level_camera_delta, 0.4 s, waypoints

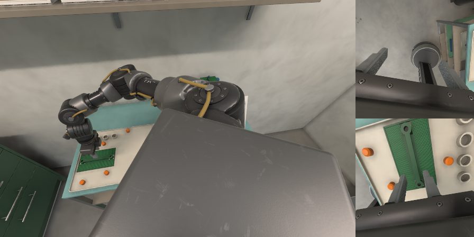R -419 672 323, -14 99 -2, -18 0 98, 35. L -563 368 -224, 0 100 0, 34 0 94, 110. Base. Head -70 51. Camera 759, 0 78 63, 100 0 0

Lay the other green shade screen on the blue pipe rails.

R500565501500500500499 L500500500 B500500500 E500500
